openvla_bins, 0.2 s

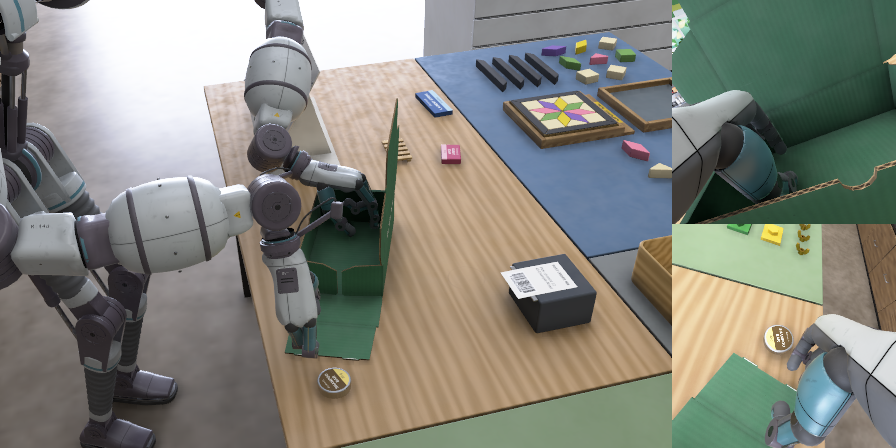R -38 185 1286, 20 59 78, -1 80 -60, 30, tips 24 23 135, 24 93 136, 9 54 93. L 50 2 1577, 39 85 36, -92 31 25, 14, tips 23 -37 152, 22 -88 155, 9 -54 93. Base. Camera 941, -4 -82 -58

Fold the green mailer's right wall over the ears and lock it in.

128 128 128 128 128 128 65 128 128 128 128 128 128 128 128 128 128 128 128 128 128 128 124 127 131 127 128 128 128 128 128 128 128 128 128
